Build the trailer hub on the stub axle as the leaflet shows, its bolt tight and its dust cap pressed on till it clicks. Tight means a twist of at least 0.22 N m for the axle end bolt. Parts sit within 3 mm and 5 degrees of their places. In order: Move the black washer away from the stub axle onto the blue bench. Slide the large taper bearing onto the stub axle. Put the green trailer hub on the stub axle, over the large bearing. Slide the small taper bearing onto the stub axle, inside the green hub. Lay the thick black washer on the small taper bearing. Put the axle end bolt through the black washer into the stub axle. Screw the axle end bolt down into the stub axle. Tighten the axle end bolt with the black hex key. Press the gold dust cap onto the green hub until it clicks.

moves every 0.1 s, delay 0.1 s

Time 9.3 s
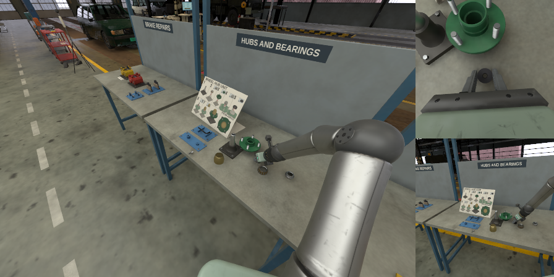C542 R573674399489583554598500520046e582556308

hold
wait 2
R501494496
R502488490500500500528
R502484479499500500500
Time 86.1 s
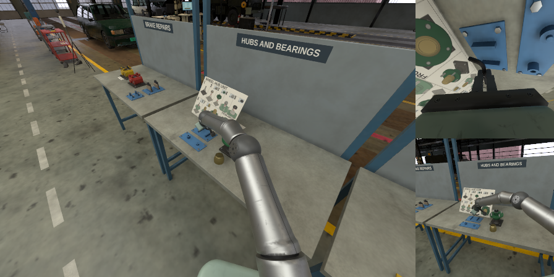C542 R496654455487573567413524457007e539583335

R532468480496512532500
R535472477494511531500
R536476476493510530500
R538477476493510530500
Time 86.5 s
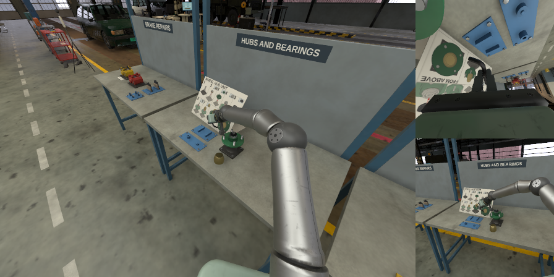C542 R508642447468568566405483472007e559573329

R538479476492509530500
R539482475491509530500
R540484475489509531500
R537487476488507532500
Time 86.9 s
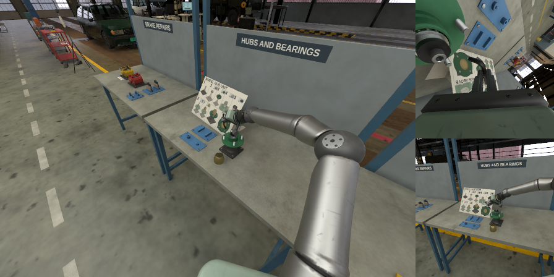C542 R527631435448556565424436494007e594575315

R527496484490505527500
R516503491493504519500
R506504496496502510500
hold
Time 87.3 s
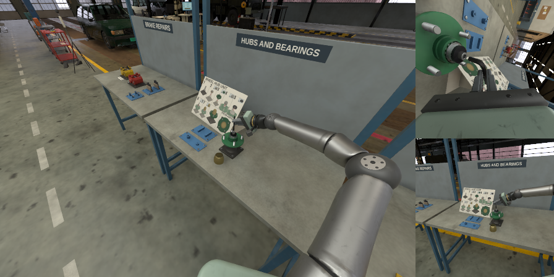C542 R537630429435544562450414509007e607586309

hold
hold
R500506501494500501500
R500511501488501501500
